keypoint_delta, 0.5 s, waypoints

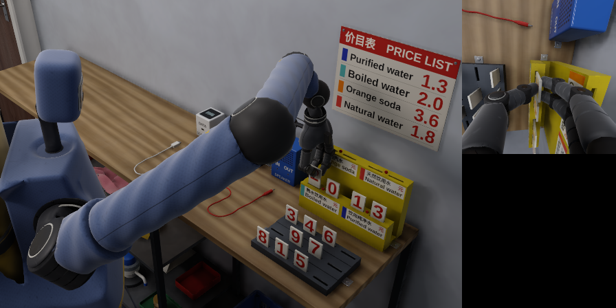R 243 884 1246, 10 99 11, 70 -15 70, 0, tips 0 -11 175, 15 10 177, -15 10 177. Base. Camera 1884, 0 55 83, 100 1 0

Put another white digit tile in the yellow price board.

R500519501501500500501500500t500524487i500483492m500481491 B500500500
